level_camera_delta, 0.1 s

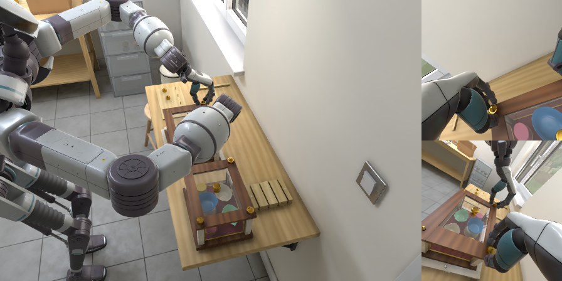R 33 897 963, 1 100 0, -6 0 100, 24, tips 21 35 154, 34 80 154, 9 80 154. L -31 895 1187, 0 100 -2, -90 -1 -44, 22, tips 22 -36 153, 34 -79 154, 8 -77 155. Base. Camera 1067, 1 70 72, 100 -1 0

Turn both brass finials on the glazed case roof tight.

R500501501500457501499t500500500i500499500m500499500 L501501499501454500499t501500500i500502500m501500499 B500500500
